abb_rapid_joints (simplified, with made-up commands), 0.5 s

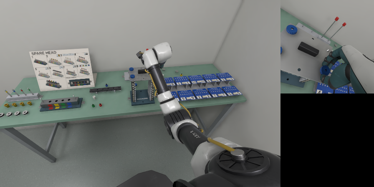R joints 39 20 86 3 -91 23, 584 -412 243, 1 1 -100, 87 -50 0, 20, tips 14 28 124, 24 64 126, 6 64 125, -9 40 58, -21 40 53. Torso joints 413. Base. Head -28 45. Camera 68 -43 713, 62 -33 -71, -47 -88 0
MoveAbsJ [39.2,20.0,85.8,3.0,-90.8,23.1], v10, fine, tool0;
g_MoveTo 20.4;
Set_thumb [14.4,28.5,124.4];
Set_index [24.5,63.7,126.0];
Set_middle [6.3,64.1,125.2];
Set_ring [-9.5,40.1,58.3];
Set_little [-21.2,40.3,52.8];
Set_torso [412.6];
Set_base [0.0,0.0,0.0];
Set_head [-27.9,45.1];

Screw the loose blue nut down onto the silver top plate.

MoveAbsJ [52.7,8.5,58.5,-32.1,-103.0,72.6], v300, fine, tool0;
g_MoveTo 5.4;
Set_thumb [18.1,42.6,121.0];
Set_index [22.4,53.4,123.0];
Set_middle [6.0,56.3,122.2];
Set_ring [-10.5,41.7,56.8];
Set_little [-21.0,40.9,52.0];
Set_base [-0.1,0.0,0.0];
